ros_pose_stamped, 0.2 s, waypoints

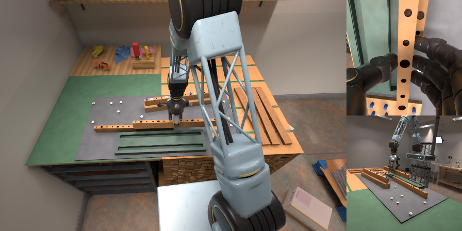R 579 118 136, -10 2 -99, 99 -7 -10, 15, tips 0 -19 175, 30 19 178, 0 19 178, -30 19 178. Camera 14 195 939, 60 -7 -80, -11 -99 0
pose: {position: {x: 0.5789, y: 0.1184, z: 0.1356}, orientation: {x: -0.730, y: -0.682, z: 0.030, w: 0.042}}
gripper: {position: 0.0150}
thumb: {thumb_x: 0.0000, thumb_y: -0.0194, thumb_z: 0.1747}
index: {index_x: 0.0303, index_y: 0.0190, index_z: 0.1777}
middle: {middle_x: 0.0000, middle_y: 0.0190, middle_z: 0.1777}
ring: {ring_x: -0.0303, ring_y: 0.0190, ring_z: 0.1777}

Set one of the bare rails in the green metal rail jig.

pose: {position: {x: 0.5392, y: 0.1581, z: 0.1383}, orientation: {x: -0.728, y: -0.681, z: 0.041, w: 0.063}}
gripper: {position: 0.0003}
thumb: {thumb_x: 0.0000, thumb_y: 0.0088, thumb_z: 0.1603}
index: {index_x: 0.0303, index_y: 0.0030, index_z: 0.1718}
middle: {middle_x: 0.0000, middle_y: 0.0030, middle_z: 0.1718}
ring: {ring_x: -0.0303, ring_y: 0.0035, ring_z: 0.1721}
